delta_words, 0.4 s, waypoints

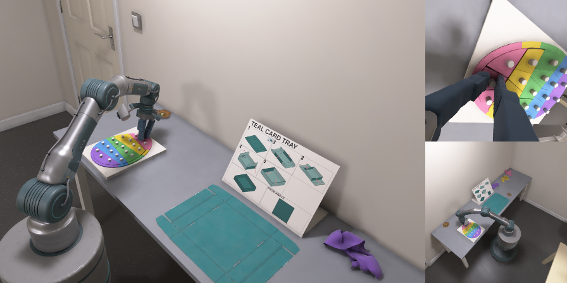R -303 977 1399, -18 96 -23, -60 -29 -75, 15. Base. Camera 1768, 3 57 82, 100 -5 0

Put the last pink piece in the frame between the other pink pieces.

R left 2 up 38 near 3 tipaway 0
